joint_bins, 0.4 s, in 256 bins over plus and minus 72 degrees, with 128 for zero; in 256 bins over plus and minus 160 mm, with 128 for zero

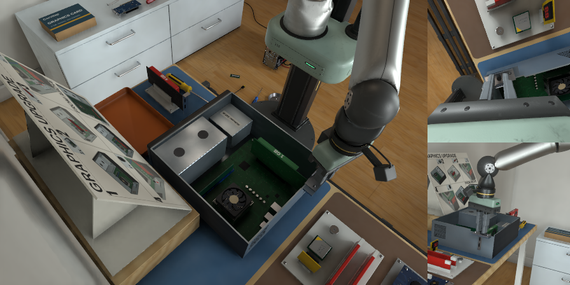R joints -45 45 -11 73 9 63 137, 531 392 113, 0 0 -100, 97 -24 0, 16. Torso joints 470. Camera 961 449 693, -44 -39 -81, -71 70 5

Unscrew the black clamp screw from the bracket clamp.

127 128 127 128 129 128 134 37 128
